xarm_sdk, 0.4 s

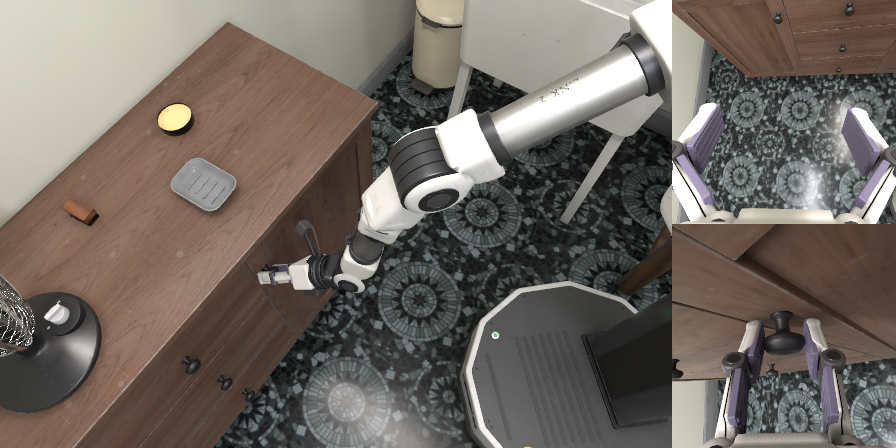R 706 -270 657, 80 -29 -52, -59 -51 -62, 33. L 656 261 1051, 64 -35 -68, -66 -71 -26, 96. Camera 536 122 1638, 2 -44 -90, -99 13 -8
right.set_servo_cartesian([705.9, -269.9, 656.9, -130.0, -35.3, -83.8])
right.set_gripper_position(294)
left.set_servo_cartesian([656.5, 261.0, 1051.0, -159.1, -43.0, -57.6])
left.set_gripper_position(850)

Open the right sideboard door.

right.set_servo_cartesian([701.9, -265.7, 656.8, -130.4, -34.8, -82.6])
right.set_gripper_position(3)
left.set_servo_cartesian([656.6, 261.0, 1050.9, -159.0, -43.0, -57.6])
